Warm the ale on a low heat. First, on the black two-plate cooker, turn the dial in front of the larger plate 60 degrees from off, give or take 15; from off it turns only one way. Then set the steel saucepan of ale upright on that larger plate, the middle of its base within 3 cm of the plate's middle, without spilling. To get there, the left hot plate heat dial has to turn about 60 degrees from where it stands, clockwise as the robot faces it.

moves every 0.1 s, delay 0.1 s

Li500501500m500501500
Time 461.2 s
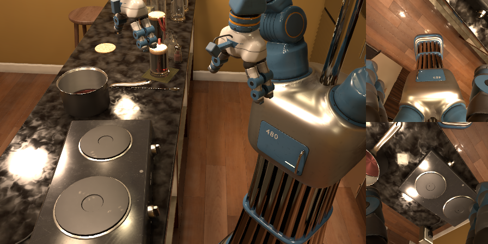C539 R468601469500600500565500424115t500428616i515570617m485570617e533544511 L531598408500600500435500576114t500572616i515429617m485429617e608538420

R500502502500506501500t500505500i500494500m500494500 L499504499500501502500t500495500i500506500m500506500
R498505506500515502500t500511500i500488500m500488500 L497511497500501505500t500488500i500512500m500512500
R497509510500526504500t500511500i500489500m500489500 L494519494500502509500t500488500i500511500m500511500
R496514514499537506500t500510499i500490499m500490499 L491526491500503513500t500490499i500511499m500511499
R495516516498543506500t500510499i500490499m500490499 L489530490500503515500t500490499i500511499m500511499
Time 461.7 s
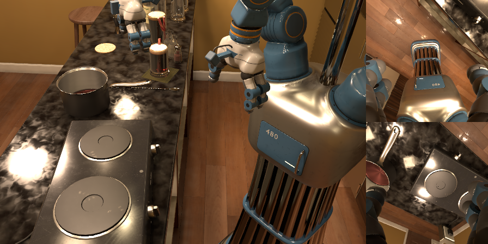C539 R467604472496600501539502408098t500439617i515559618m485559618e534543512 L529605406490600500438494578097t500561616i515441618m485441618e609537419

R495516517498544507500t500511500i500489500m500489500 L489531490500503516500t500489500i500511500m500511500
R495516517497544507500t500511500i500488500m500488500 L489531490500504516500t500488500i500512500m500512500
R495516517495544507500t500501500i500499500m500499500 L489531489500504516500t500488500i500512500m500512500
R494516516494544508500t500507500i500495500m500495500 L489532489499503516500t500488500i500512500m500512500
R495516516493544508500t500502500i500498500m500498500 L489532489499503516500t500488500i500512500m500512500
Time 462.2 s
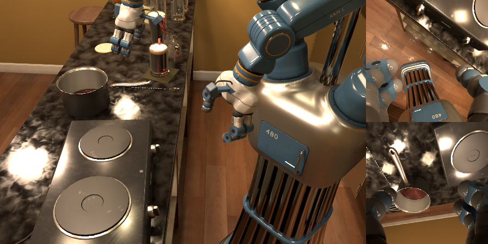C539 R464614482484599503457496410076t500450616i515548618m485548618e538540515 L523622400462592502447476582066t500546616i515457617m485457617e612538413

R495516517492544508500t500504500i500495500m500495500 L488532490499504516500t500488500i500511500m500511500
R495516516491543508500i500498500m500498500 L489532489498503516500t500496499i500503499m500503499
R495517516490543508500t500512498i500491499m500491499 L489532489498503515500t500489497i500509498m500509498
R495517516489543508500t500502500i500498500m500498500 L489533489498503515500t500498500i500501500m500501500
R495517515488542508500t500506499i500494499m500494499 L489533489499503516500t500492498i500506499m500506499
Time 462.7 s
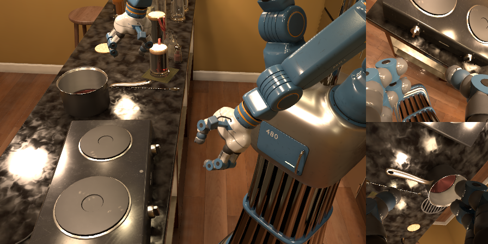C539 R461623491472596505407474474061t500458616i515542617m485542617e540539517 L516640394438578503461466586041t500532615i515468617m485468617e609546401

R495517515487542509500t500498500i500501500m500501500 L489532489499503516500t500501501i500500501m500500501
R495517515486542509500t500498500 L488532489498502516500t500496499i500504499m500504499
R496518515485541509500 L487532490498502517500t500503501i500499501m500499501e496549464
R496519515484541509500 L487531492498502517500e496553468
R496519514483541510500i500501500m500501500 L486531493498502516500e498557470
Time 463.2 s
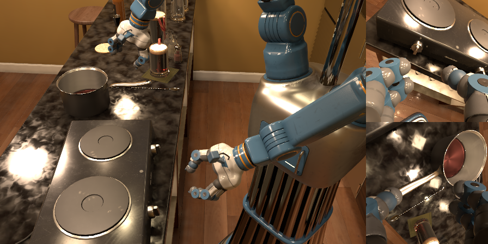C539 R458633499461592507424464555062t500457616i515541617m485541617e540540516 L510658388418556504477459588037t500530615i515471617m485471617e607568379

R496519512482540510500 L484532493497501516500
R496520511481540510500 L483531493497501516500
R496520512480539510500 L482530496498501512500
R497519511480536510500 L481528497499501506500
R497515509484529508500 L483522499
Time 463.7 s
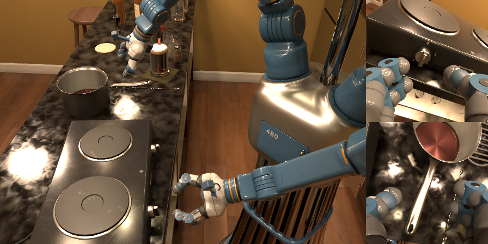C539 R455645505450586509491485598063t500457616i515542617m485542617e536541506 L500675385406534505489458590040t500532616i515470617m485470617e604600368

R498510507489520505500 L489515500500500501500
R500506504494511503500 L495507500
L499502500
hold
hold
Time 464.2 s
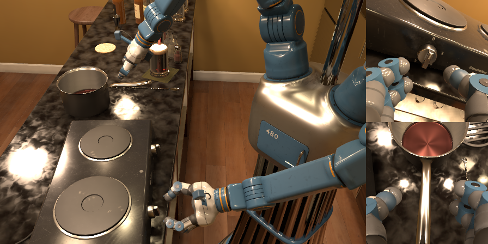C539 R455649508446584510518500598063t500457616i515542617m485542617e534544497 L496681385406533505490458590040t500532616i515470617m485470618e601609368

L499500500
L495500500
L489501500
L483502500
L480502500
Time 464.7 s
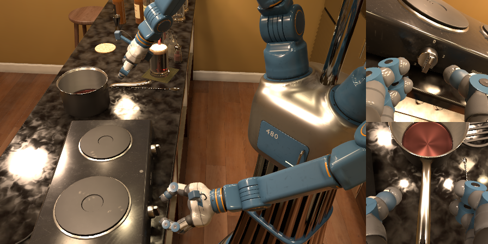C539 R455649508446584510518500598063t500457616i515542617m485542617e534544497 L492681385406533505490458590040t500532616i515470617m485470618e599611369

L484502500
L491501500
L496500500
hold
hold
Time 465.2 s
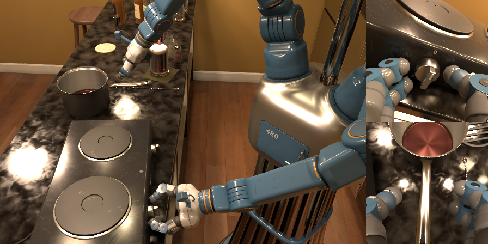C539 R455649508446584510518500598063t500457616i515542617m485542617e534544497 L486682385406533505490458590040t500532616i515470617m485470618e595614371

hold
Lt500495500i500505500m500506500
Lt500489500i500511500m500512500
Lt500489500i500512500m500513500
Lt500494500i501505500m500503499
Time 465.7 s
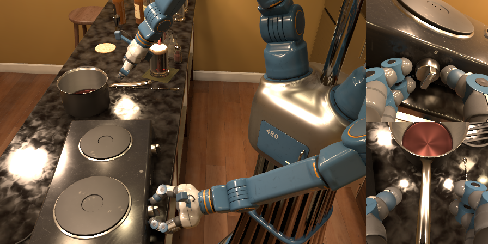C539 R455649508446584510518500598063t500457616i515542617m485542617e534544497 L486682385406533504490458590029t500527616i515475618m485475618e595614372

Lt500498498i501501499m500501498
Lt500495496i501502497m500503497
Lt500492494i501505496m500506496
Lt500494497i500503498m500504498
L501500499497500500500t500494497i499503499m500504498
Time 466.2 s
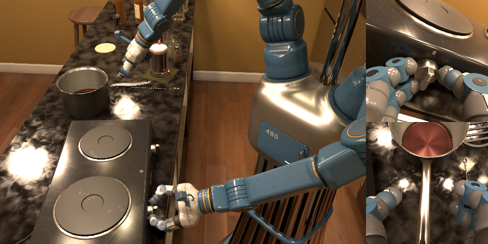C539 R455649508446584510518500598063t500457616i515542617m485542617e534544497 L486682385406533505490458590022t500524614i516479615m485479616e595614372

L501500499493501500500
L501500499488502499500t500492497i499505499m501506498
L501500499484503499500
L501500499482503499500i499505498
L501500499481503499500t500491496m502506497
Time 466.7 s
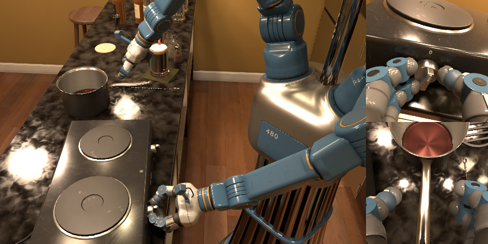C539 R455649508446584510518500598063t500457616i515542617m485542617e534544497 L486682385406534501493478597021t500524615i515480616m484480616e591610374

L501500499481503499500t500492497i499504499m502505498
L501500499482503499500t500491496i499504498m502506497
L501500499482504499500i498505498
L500500499481504499500t500490496m502507497
L500499499481503500500
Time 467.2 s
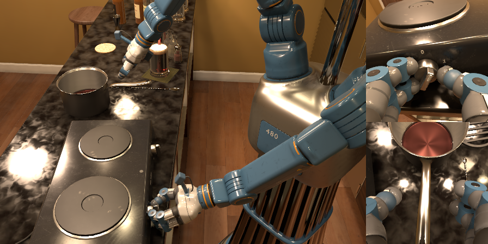C539 R455649508446584510518500598063t500457616i515542617m485542617e534544497 L486682385406535495500513599021t500524615i515480616m484480616e585603379

L500499499482503500500
L500499499482503499500e487492514
L500499499481503499500
L500499499483503500500
L500499499486502500500
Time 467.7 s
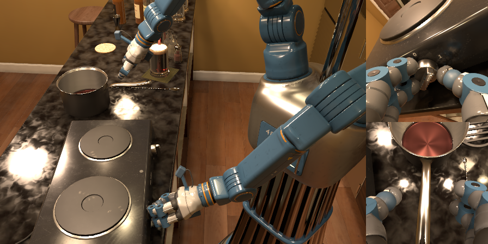C539 R455649508446584510518500598063t500457616i515542617m485542617e534544497 L486682385406533489506547588021t500524615i515480616m484480616e578599386

L500499499491501500500
L500499499496500500500
hold
hold
hold
R498508500t500506500i500495500m500495500 Lt500495498i499503499m501504498
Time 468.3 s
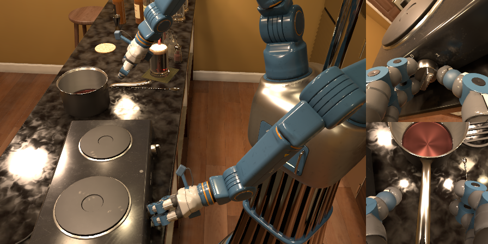C539 R455649508446584510518500598063t500457616i515542617m485542617e534544497 L486682385406532487508557582021t500524615i515480616m484480616e576598389

R494518500t500511500i500489500m500489500 Lt500501500i500501500m500501500
R490528501t500512500i500488500m500488500 L501499499i500499500m500499500
R489534501499501500500t500512500i500488500m500488500 L503499499t500501500i500498500m500498500
R491537502t500512500i500488500m500488500 L511498500t500501500i500497500m500497500
R494535502i500490500m500490500 L522495499t500502499i500496500m500496500
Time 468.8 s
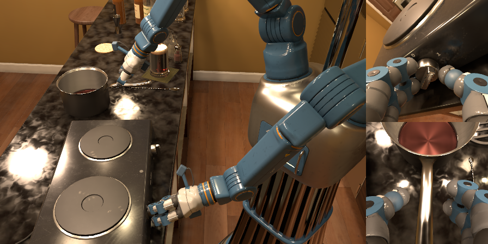C539 R451660508447584510518500598041t500468616i515532617m485532617e525552493 L486682385406531487508557582024t500526616i515479616m484480616e576598389

R498526502t500506498i500495498m500495498 L534493493t500508500i500490501m500490501
R500515501t500502500i500498500m500498500 L541492486m501490501
R501507501t500501500i500499500m500499500 L540492476i500492501
Rt500508497i500493498m500493498 L533493471m501495500
Rt500501500i500499500m500499500 L523495476e517493489
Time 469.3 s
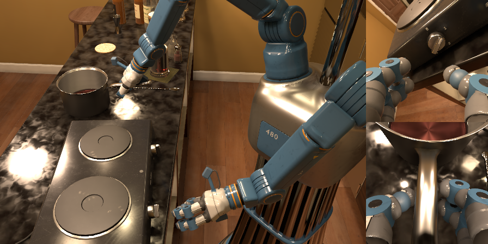C539 R449673509447584510519500598025t500476616i515524617m485524617e517562490 L504679379406531487507557582040t500533616i515470617m485470617e586591381

Rt500502499i500498499m500498499 L514497485
Rt500508496i500493497m500493497 L507498493m500499500
Rt500499500i500500501m500500501
Rt500504499i500496499m500496499 L500500500
Rt500496503i500502502m500502502
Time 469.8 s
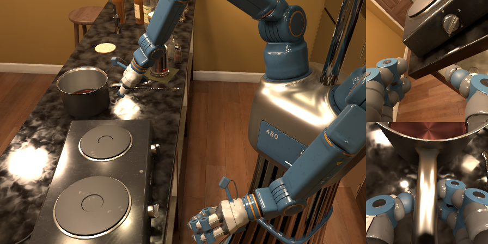C539 R449673509447584510518500598013t500483613i515518615m485518615e517562490 L512677371406531487507556582044t500534616i515468617m485468617e592588377

Rt500504502i500492499m500492499
Rt500513496i500491499m500491499
Rt500517490i500490498m500490498
Rt500519485i500487493m500487493
Rt500517484i500486491m500486491
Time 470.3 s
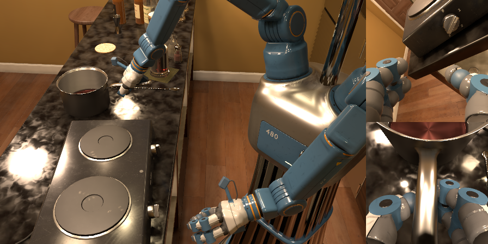C539 R449673509447584510518500598000t500491612i515511616m485511616e517562490 L511677371406531487507556582044t500534616i515468617m485467617e592589377

Rt500514485i500487490m500487490
Rt500513483i499488491m501488491
Rt500513480i498488490m502488491
Rt500512479i496488489m502489491
Rt500511478i495487487m502489490
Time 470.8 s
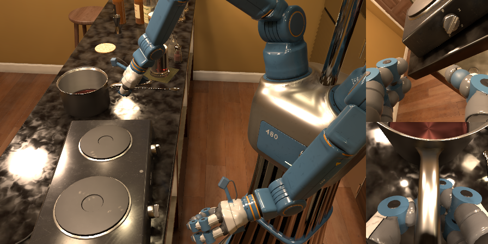C539 R449673509448585510518500598000t500503601i517502610m482500609e517562490 L511677371406532487508556582044t500534616i515468617m485467617e592589377

Rt500510478i494488487m503489490
Ri493488486m503489490
Ri492488487m503489490
hold
hold
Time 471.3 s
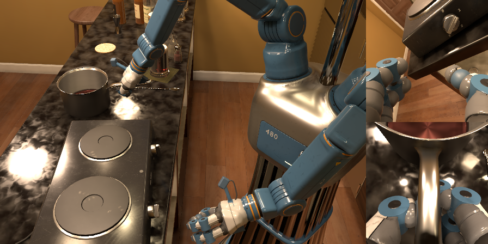C539 R449674509449585510518500598000t500505598i516500608m482495606e517562491 L511677371406532487508556582044t500534616i515468617m485467617e592589377

R500492500
R500486500
R501477500
R502466500501500505500t500510490m504489487
R501459500501500506500t500510492
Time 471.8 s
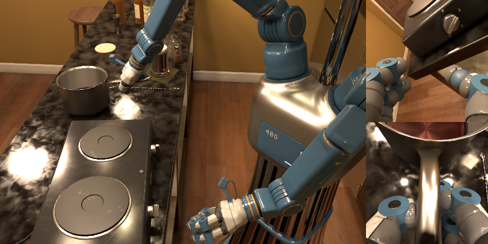C539 R449669509449586509519500598000t500504598i516501608m481494605e519558494 L511678371406532487508556582044t500534616i515468617m485467617e592589377

R501457499t500510492
R502457497t500511490m504490487
R502459494501500505500t500511487m504490487
R502469492t500511486m504490487
R502479492501500504500e511493496
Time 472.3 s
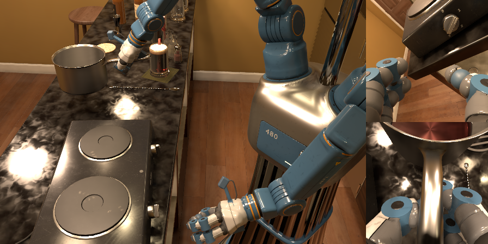C539 R450647507447584510519500598000t500507600i516503610m481492603e532545500 L511677371406532487508556582044t500534616i515468617m485467617e592589377

R501489495e505498496
Re501501491
hold
hold
R502497493501499504500
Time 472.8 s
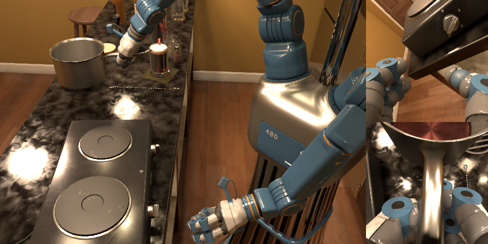C539 R450642505447584510519500598000t500507600i516503610m481491602e535543502 L511677371406532487508556582044t500534616i515468617m485467617e592589377

R505497484501497504500
R509497470501494504500
R513497458501492503500
R515498451501491503500
R515498449501491503500
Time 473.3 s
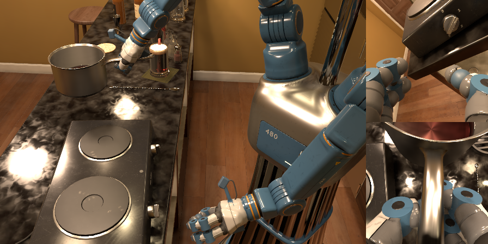C539 R454642493447584506511500599000t500507600i516503610m481491602e538542496 L511677371406532487508556582044t500534616i515468617m485467617e592589377

R515498449501491503500
R515498450500491504500
R516498450500491504500
R516497449500491503500
R516497449500491504500
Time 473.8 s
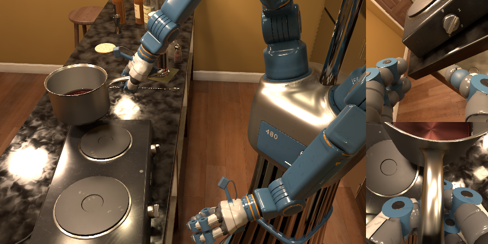C539 R462642464447585497493500600000t500507600i516503610m481491602e544542484 L511677371406532487508556582044t500534616i515468617m485467617e592589377

R516498450500491504500
R516497449500491504500
R516497449500491504500
R516497450499490505500
R516497450499490504500e503508485
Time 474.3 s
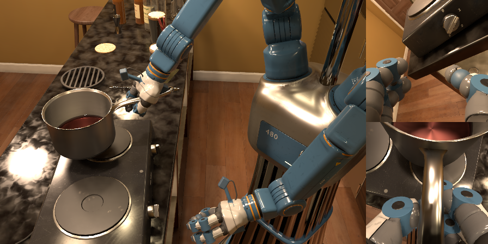C539 R470642436449585488476499597000t500507600i516503610m481491602e548545472 L511677371406532487508556582044t500534616i515468617m485467617e592589377

R516497449499491504500e500509486
R515497451499491504500e504511479
R514498454499492503500e508513476
R513500458498493503500e507514477
R510508471498494504500e506513479
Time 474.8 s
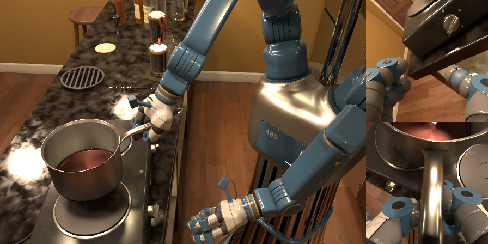C539 R478643408452585480460499592000t500507600i516503610m481491602e547550465 L511678371406532487507556582044t500534616i515468617m485467617e592589377

R506513484e506512480
R502512494498499504500e507509484
R500507499e507506488
R501504501e508504490
R501504502e508504490
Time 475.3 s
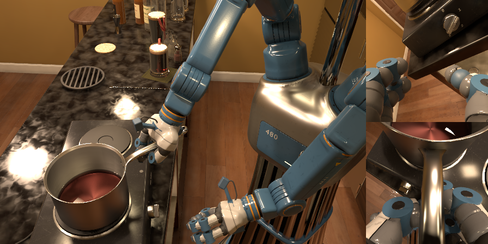C539 R481650399453585477455499589000t500507600i516503610m481491602e546556459 L511678371406532487508556582044t500534616i515468617m485467617e592589377

R501504502e508504490
R501504501497500504500e509503490
Re508503491
Rm504490488e507503492
Rt500510486e506503493
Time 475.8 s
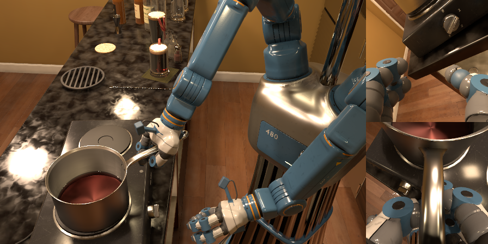C539 R481653399452584476455500589000t500507600i516503610m481491602e546557457 L511677371406531487507556582044t500534616i515468617m485467617e592589377

Re506503493
Rm504490487
Rt500511486
Rt500503497i499491496m504498501
Rt500484515i499505505m504502505
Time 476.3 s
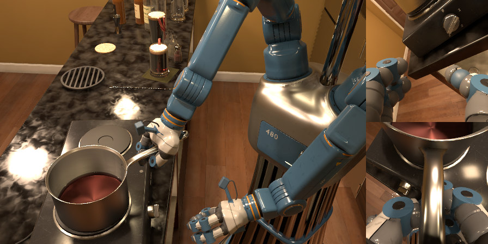C539 R481653399452584476455500589000t500508600i516503610m481490602e546557457 L511677371406531487507556582044t500534616i515468617m485467617e592589377

Rt500488508i499508502m504508504
R500500500t500487507i498508501m504508503
Rt500487506i496509501m505508504
Rt500485507i496509500m504508503
R500504501502500498500t500484507i499511502m504509503
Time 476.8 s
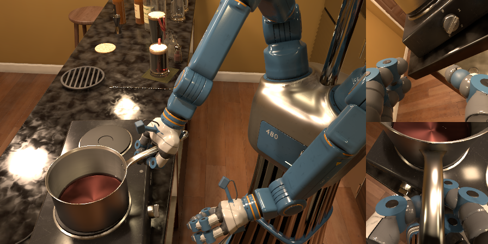C539 R481652399451583475455500589000t500497607i516511613m481496607e547557457 L511677371406531487507556582044t500534616i515468617m485467617e592589377

Rt500484506i501512503m503509503
Rt500483505i502514504m502510505
Rt500483504i501514504m501511506
Rt500482502i501514502m500512505
Rt500482501i500514501m500512504
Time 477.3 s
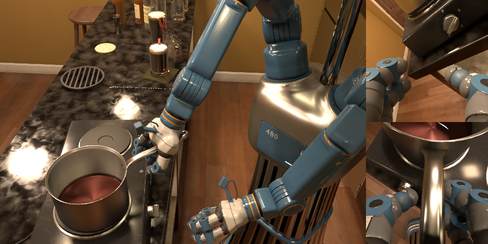C539 R481652399453585476455500589021t500475616i515527617m485508612e545558458 L511677371406531487507556582044t500534616i515468617m485467617e592589377

Rt500483500i500513500m500512503
R500502501t500486499i500513499m500512503
R500498501i500510499m500513503
R500492502m500513502
R501481503m500513502
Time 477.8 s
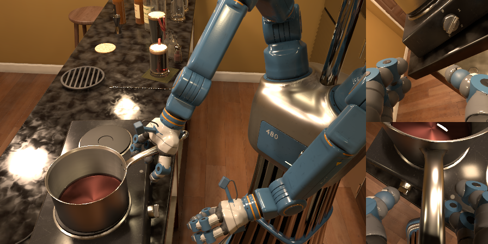C539 R481652399453585476455500589059t500453616i515545618m485525617e545557458 L511677371406531487507556582044t500534616i515468617m485467617e592589377

R503470503m500513501
R507463504m500513500
R510460505m500512499
R511460505m500509499
R510463504m500506499
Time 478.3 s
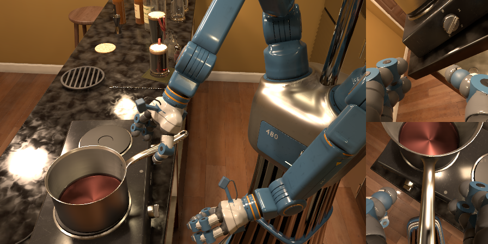C539 R483636400452585476455500589072t500451616i515548617m485542618e549549466 L511677371406531487507556582044t500534616i515468617m485467617e592589377

R507472503
R505482502
R502492501
hold
hold
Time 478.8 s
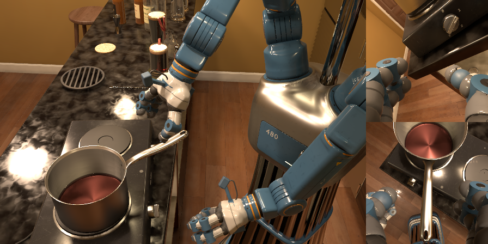C539 R487623402452585476455500589075t500451616i515548617m485548617e552543473 L511677371406531487507556582044t500534616i515468617m485467617e592589377

hold
hold
hold
hold
hold
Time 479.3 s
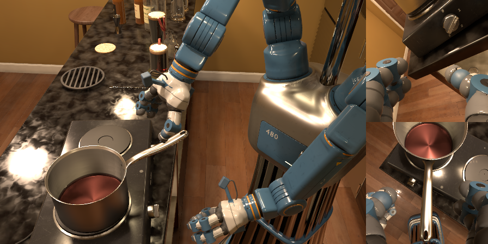C539 R487623402452585476455500589075t500451616i515548617m485548617e552543473 L511677371406531487507556582044t500534616i515468617m485467617e592589377

hold
hold
hold
hold
hold
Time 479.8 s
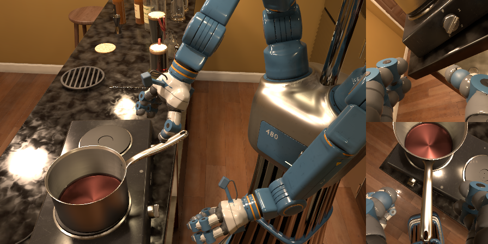C539 R487623402452585476455500589075t500451616i515548617m485548617e552543473 L511677371406531487507556582044t500534616i515468617m485467617e592589377

done
